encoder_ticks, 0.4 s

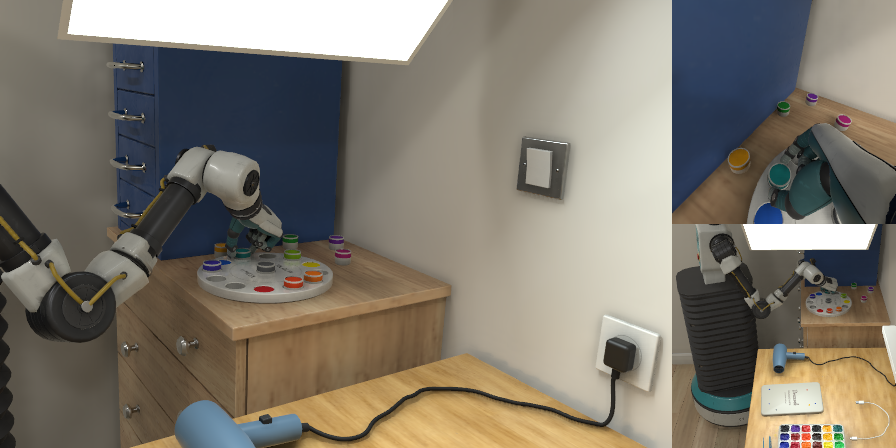R joints 25 19 111 37 -85 29, 553 -231 34, 5 48 -87, 99 -11 0, 19, tips 15 23 124, 15 70 125, 7 45 64, -10 42 56, -22 42 51. Torso joints 284. Base. Camera -275 -1099 377, 77 60 -23, 63 -78 5
2333,2270,3305,2464,1079,2377,19,15,23,124,15,70,125,7,45,64,-10,42,56,-22,42,51,284,0,0,2048

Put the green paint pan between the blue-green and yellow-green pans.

2344,2272,3309,2467,1066,2383,24,15,20,124,15,74,125,7,43,72,-10,41,62,-21,39,57,284,0,0,2048
